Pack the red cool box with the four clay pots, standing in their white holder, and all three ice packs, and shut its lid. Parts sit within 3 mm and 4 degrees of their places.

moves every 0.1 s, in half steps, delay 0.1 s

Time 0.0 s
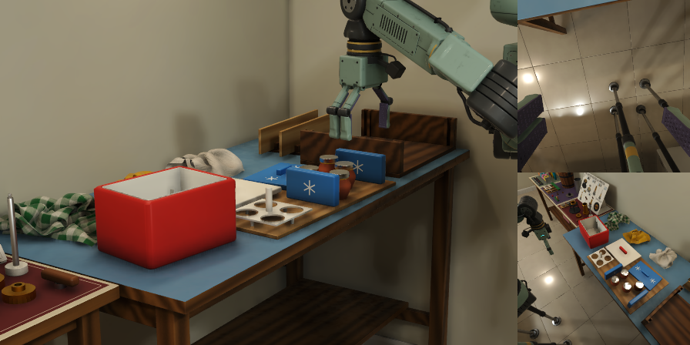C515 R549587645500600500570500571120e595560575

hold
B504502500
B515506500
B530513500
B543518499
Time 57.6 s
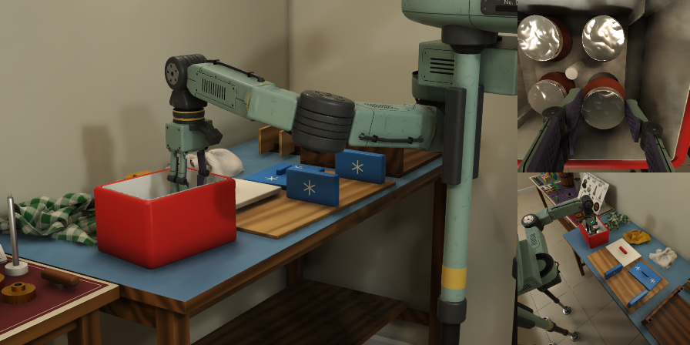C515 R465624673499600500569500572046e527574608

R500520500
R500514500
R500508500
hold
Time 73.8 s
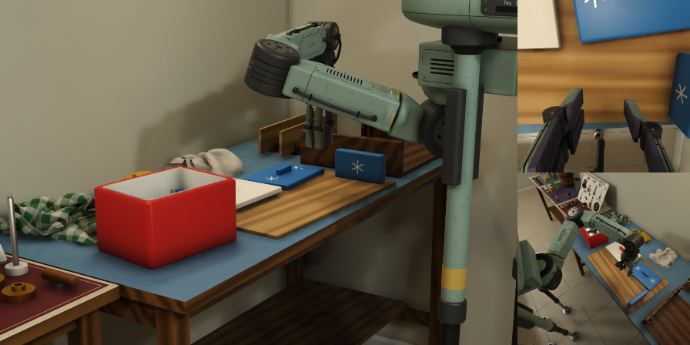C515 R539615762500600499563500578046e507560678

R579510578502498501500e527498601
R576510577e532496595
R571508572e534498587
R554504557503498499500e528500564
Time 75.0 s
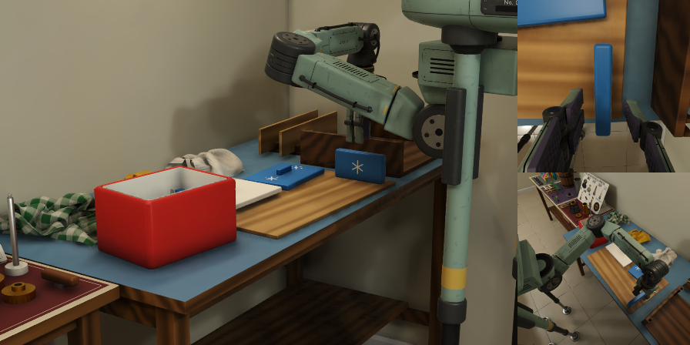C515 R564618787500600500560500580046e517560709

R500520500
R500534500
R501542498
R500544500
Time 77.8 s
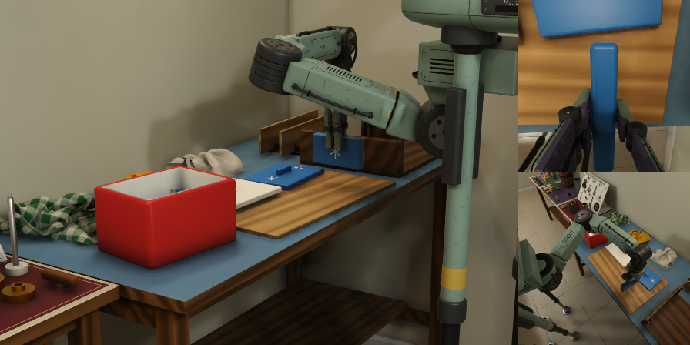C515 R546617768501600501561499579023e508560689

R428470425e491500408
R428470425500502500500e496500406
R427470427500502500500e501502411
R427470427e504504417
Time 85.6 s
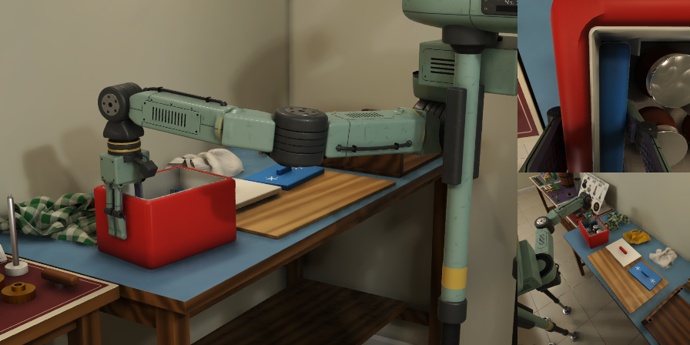C515 R435633654500600500569500572040e517582618

hold
hold
hold
R500490500
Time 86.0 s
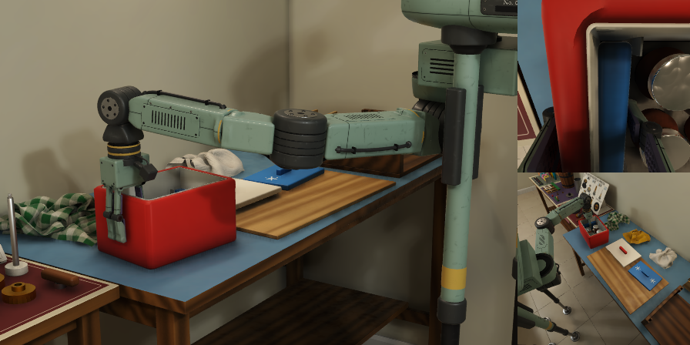C515 R435635654500600500569500572046e517583618

R498478499
R499454502e499470506
R500426500e503456508
R499404502e502450514
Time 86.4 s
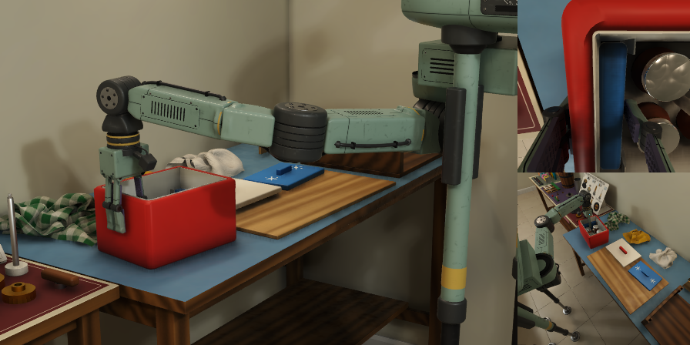C515 R435628654500600500569500572046e517580619

R501396503e499448520
R512412524500504500500
R532440557500510500500
R547472580498516499500
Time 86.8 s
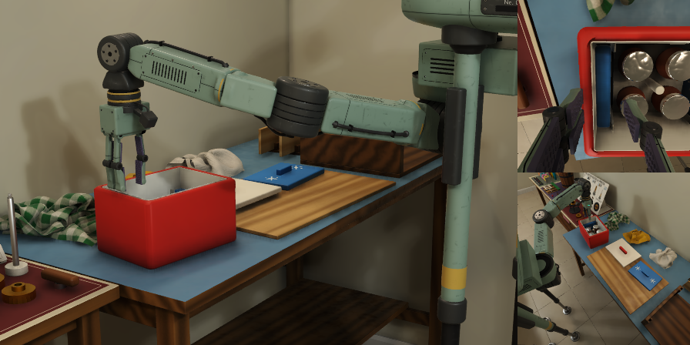C515 R438608660500600500571500570046e517569622

R553490590498518499500e501492503
R555498595500520500497e500494504
R556500593501522498500e495496511
R555502595501524498500e488502519
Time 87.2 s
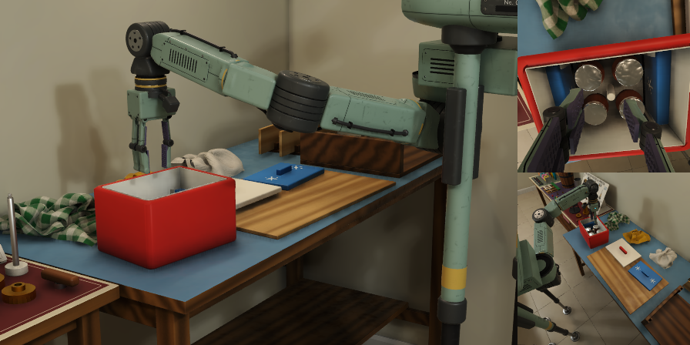C515 R448606677499600499580501561043e517568623

R553502594501526498500e486502524
R554502592501528498500e486500527
R554500592501528498500e484498532
R554500592503528499500e481498537
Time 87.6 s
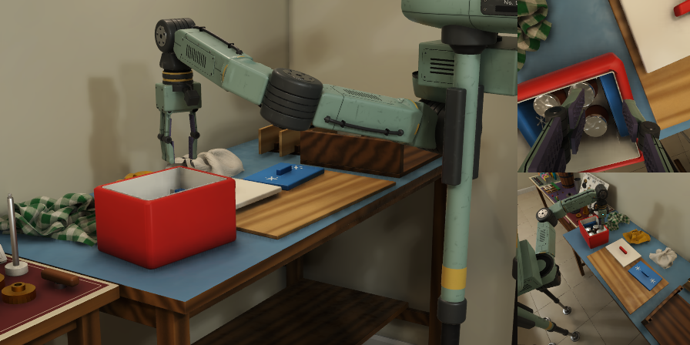C515 R460606697500600499590500544043e514567628

R554500592503530499500e481498542
R556502593500532500500e480500548
R554504592500532500500e479500554
R555508595500534500500e479500559
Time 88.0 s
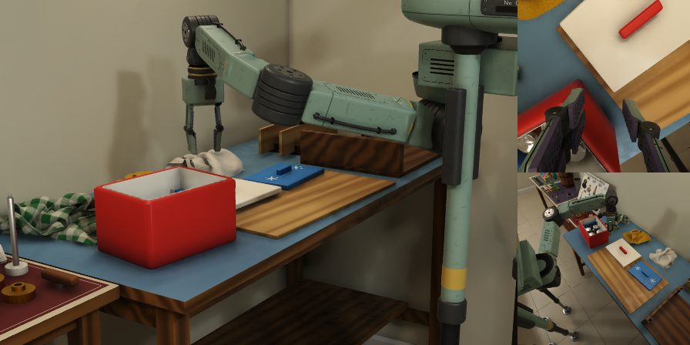C515 R471606716500600499597500523043e511567636

R554514592501532498500e480502562
R552516592501532498500
R551520589502532501500
R553524590502532501497e485512569
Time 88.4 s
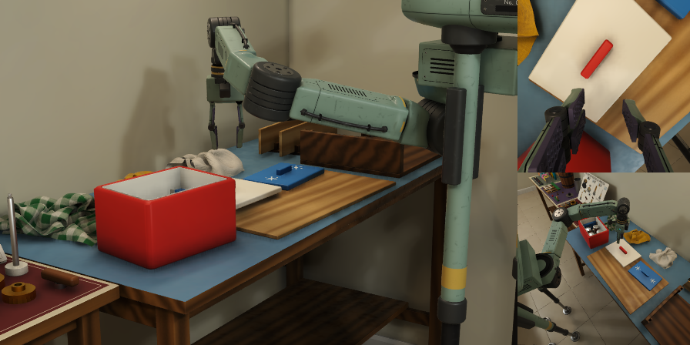C515 R482609736500600499600500499043e506567650

R553526590501530498500e488510572
R551528589501528498500e491510574
R550530588502528501500e494514578
R550532588502528501500e498516580
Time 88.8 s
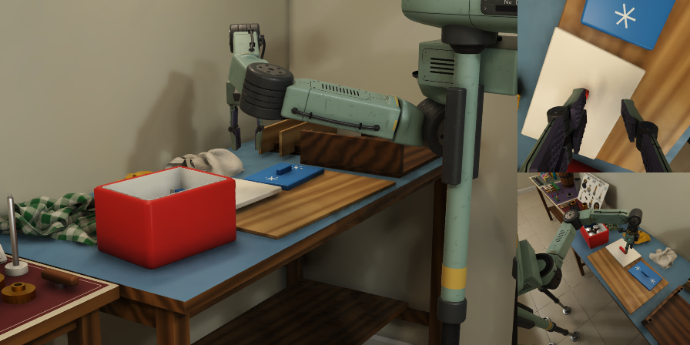C515 R495616758500600499597500474040e503571669

R553532590500526500500e502516580
R552532587500524500500e507514580
R553532590502522501500e511514584
R549530585502520501500e515514577
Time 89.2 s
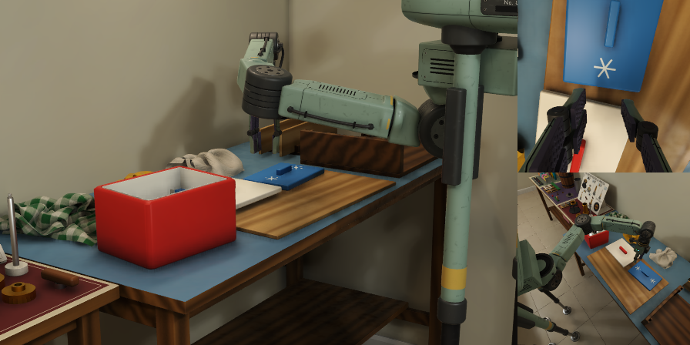C515 R505622774500600499591500459040e504573683

R550528584503518499500e518516579
R541524570500514500497e520514571
R527518548500508500497e516508548
R514510525502502501497
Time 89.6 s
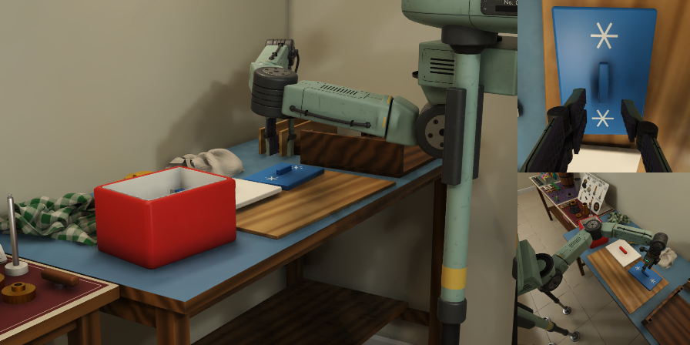C515 R515628791500600499585499448037e509576702

hold
hold
hold
hold
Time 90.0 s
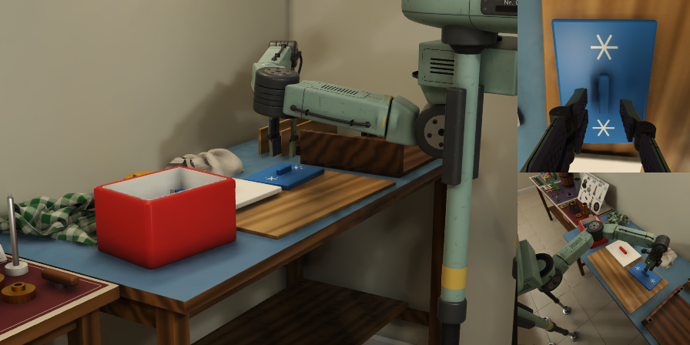C515 R515628792500600500585500448037e509576703

hold
R500510500
R500522500500502500500
R500536500
R500544500
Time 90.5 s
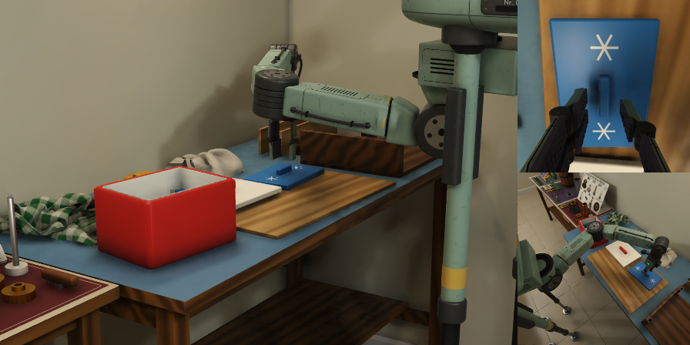C515 R515631792500600500585500447037e509578703

R500540500
R500530500
hold
R500504500
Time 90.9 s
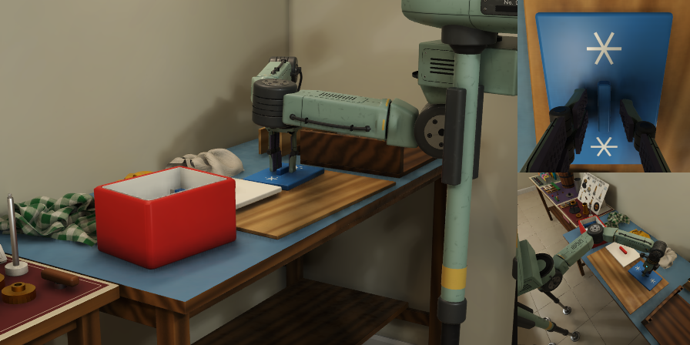C515 R515639792500600500585500447037e508582702

hold
R500500500500500500473
hold
hold
hold
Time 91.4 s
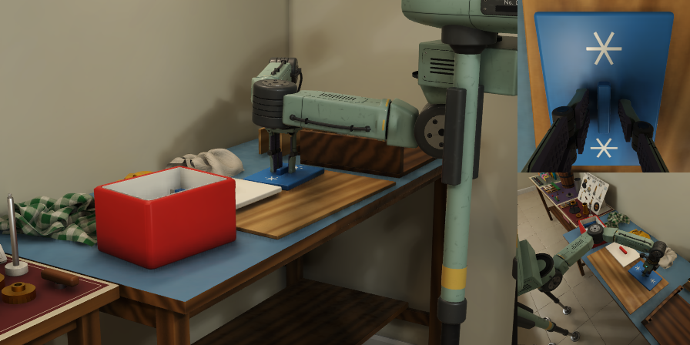C515 R515639792500600500585500447030e508582702

hold
hold
hold
hold
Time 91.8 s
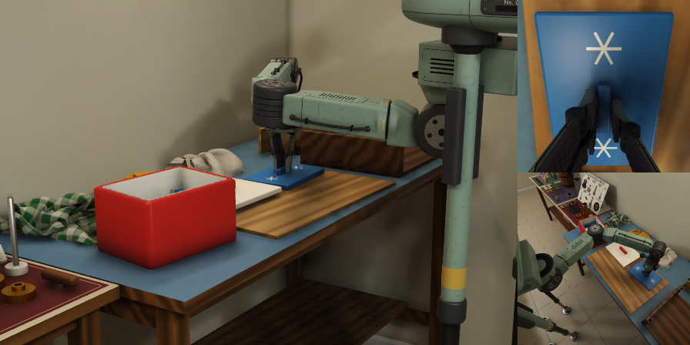C515 R515639792500600500585500447014e508582702

R500492500500500500495
R500476500e502482501
R495452488e499468488
R486428470
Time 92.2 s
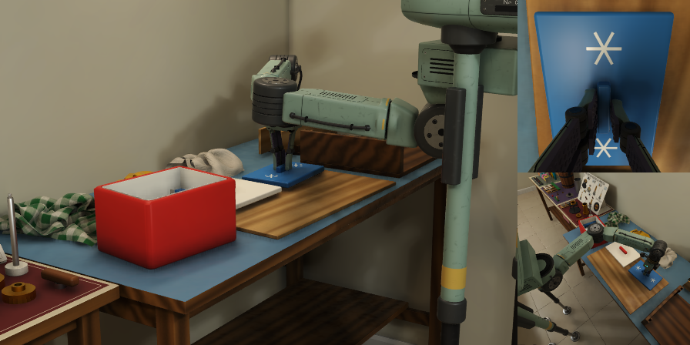C515 R515635792500600500585500447014e508579702

R473420448
R460430428501502498500
R452446413500504500500e482476417
R452458408498504499500e486478412
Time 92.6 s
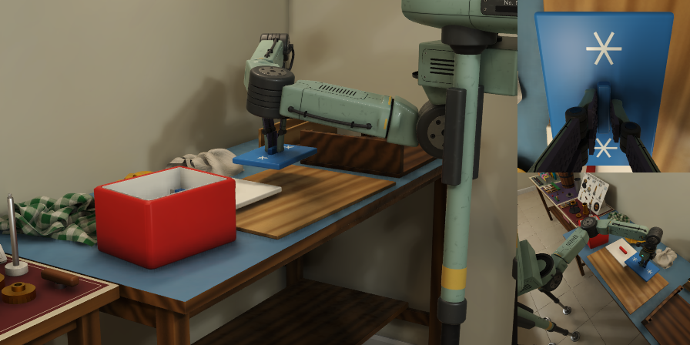C515 R509622780500600501585500447014e506575693

R451460406498506499500e490482414
R450460405e493490411
R450460405500504500500e500482412
R451462406500506500500e510460413
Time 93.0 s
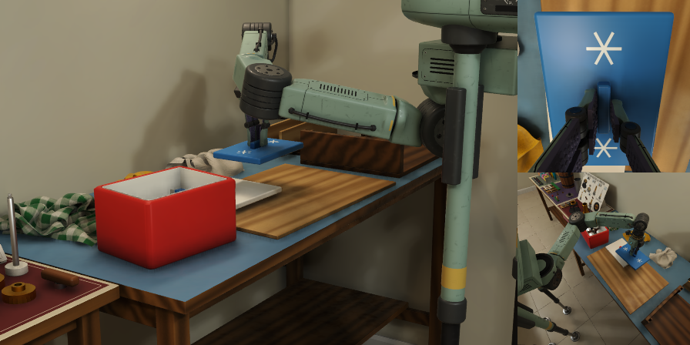C515 R498613760500600500583500444014e503571674

R451462408498506499500e516460416
R448460404498506499500e516474420
R450462405500506500500e515488427
R448466404499506502500e517494428
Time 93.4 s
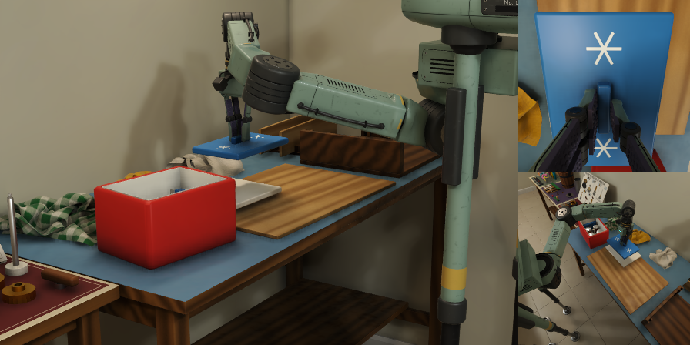C515 R488606740501600500580500440014e506565656

R449470402499506502500e517496435
R449476402500506500500e525484432
R449484402500504500500e531476435
R448488399498504499500e531484439
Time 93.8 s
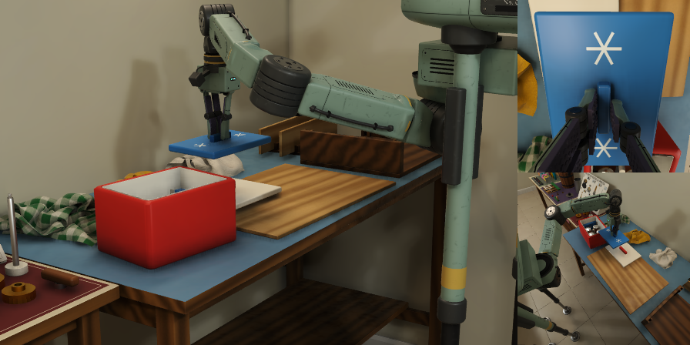C515 R476601719500600501577500436014e510563640

R449494402500506500500e525500446
R445500400499506502500e521510450
R447504401499504502500e519514454
R448506399498504499500e518514460
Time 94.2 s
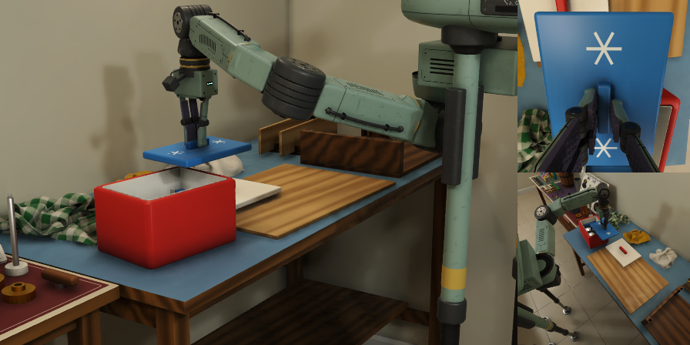C515 R464600696500600501574500433014e517564626

R449508402e517512466
R450508405499504502500e523496469
R459506421e523480476
R473502443e514486487
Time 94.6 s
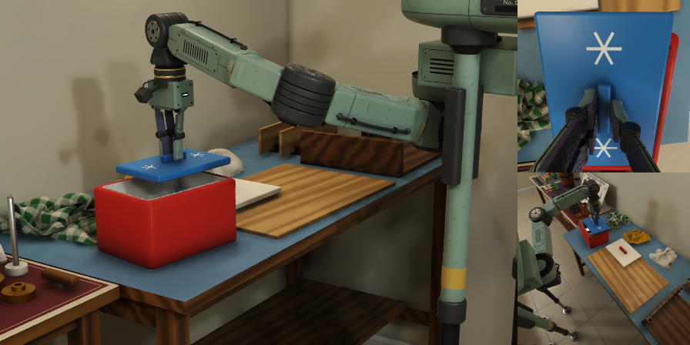C515 R454603676500600500572500431014e521563619

R484498469e505496496
Re500498500
hold
hold
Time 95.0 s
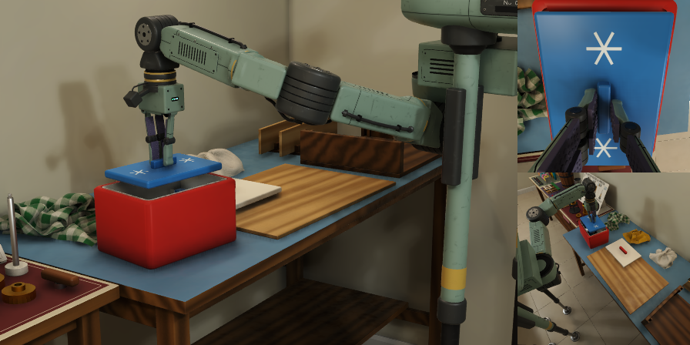C515 R452603672500600500572500431014e521563619

hold
R500510500
R500524500
R500542500
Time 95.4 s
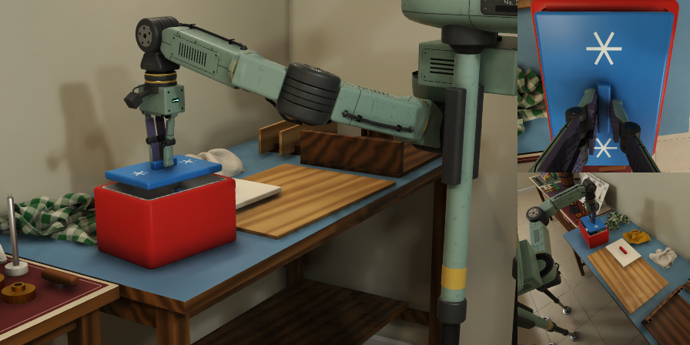C515 R452605672500600500572500431014e521564618

R500552500e501524489
R500548500e500520491
R501536498e498516495
R500524500e500512496
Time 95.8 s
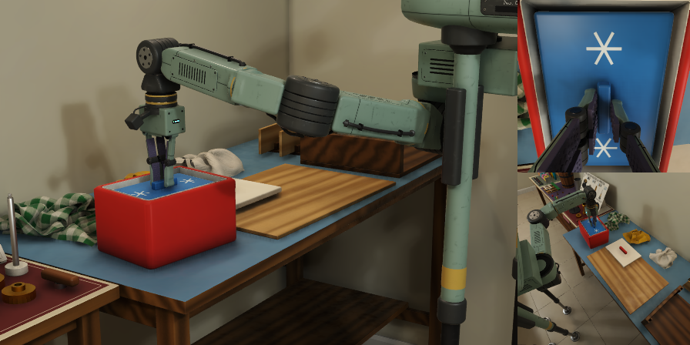C515 R451615672500600500572500431014e521568616

R502518501e499510497
R500508500e501502498
hold
hold
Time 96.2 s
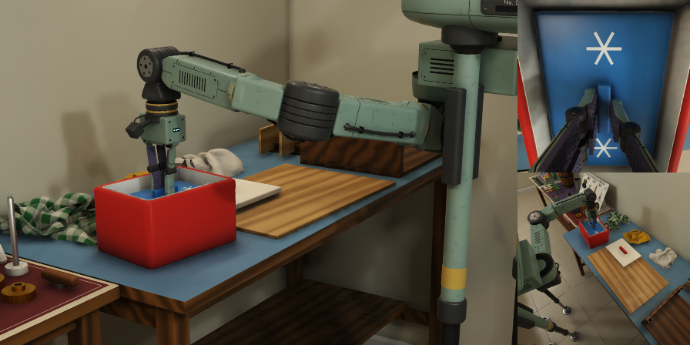C515 R452618672500600500572500431014e521570616

R500502500500500500513
hold
hold
hold
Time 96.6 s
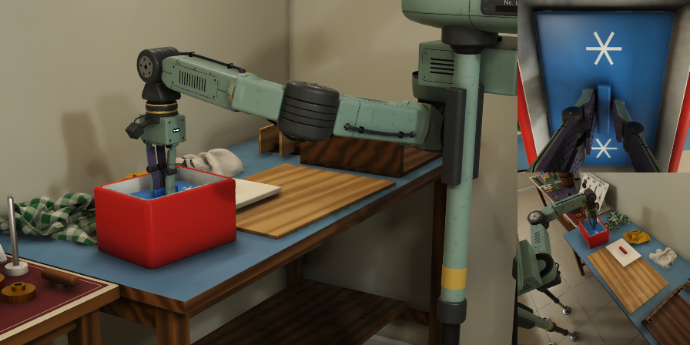C515 R452618672500600500572500431022e521570616

R500498500
R500486500
R501472503
R506450514
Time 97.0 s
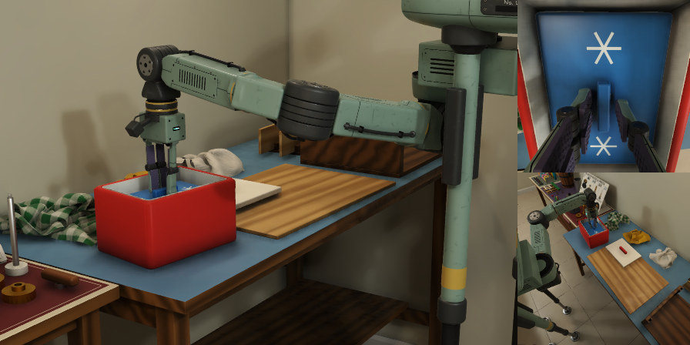C515 R451617672500600500572500431027e521570616

R511438530500500500503
R521446560500498500500e489466530
R530466582500496500503e486470536
R534482596e481480542
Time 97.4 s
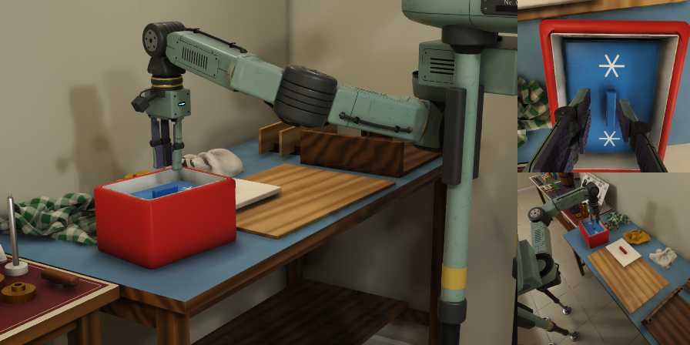C515 R455606681500600500573500432031e520565620

R534490596501496498500e477488545
R535496599501496498500e475492550
R535502599500494500504e476492551
R536512597500494500500e478496552
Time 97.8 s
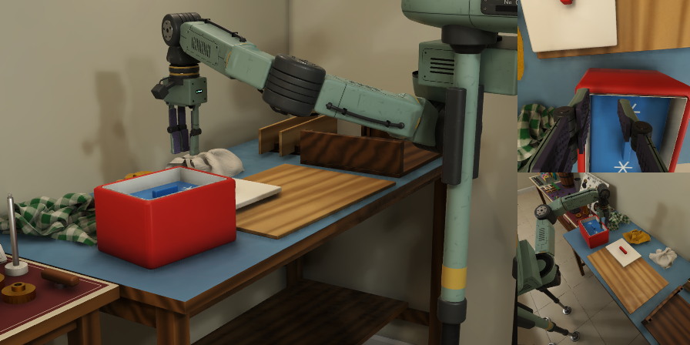C515 R462604702500600500575500434032e516561629

R534520596500496500503e477500554
R533530591500496500500e477506554
R533540589500494500500e477512554
R531550585e478520552
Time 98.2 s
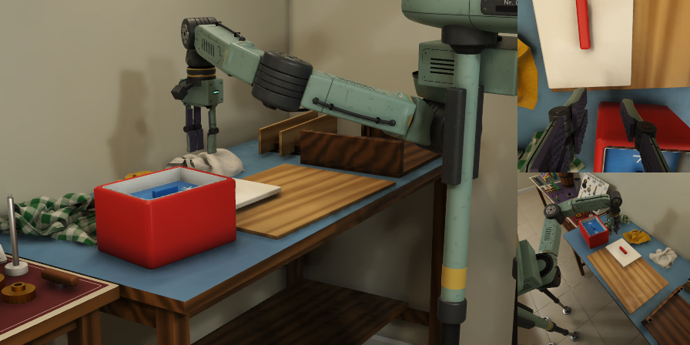C515 R469609721500600499578499437038e511561641

R530556582503496499503e478524552
R527558574e482524549
R523554565502498501500e485522546
R518540549502498501500
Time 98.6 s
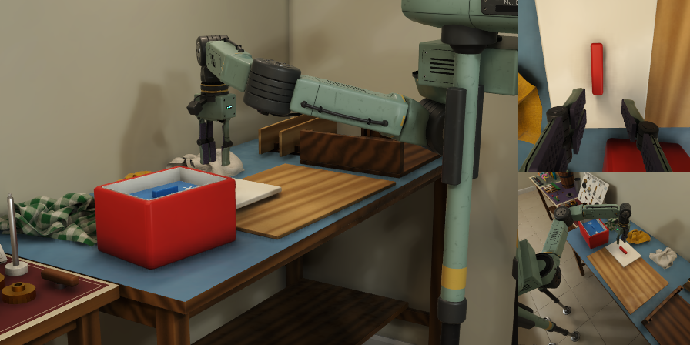C515 R476622740500600500579500439041e506566655

R511524530
R504512513
R502504505500500500500
R500500500
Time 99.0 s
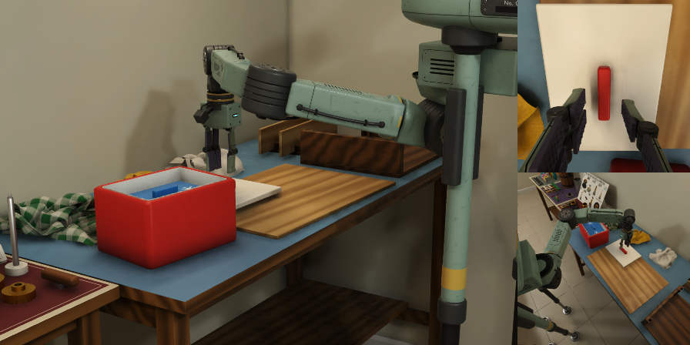C515 R478626744500600500580500440041e505568658

hold
hold
hold
R500512500
R501524498
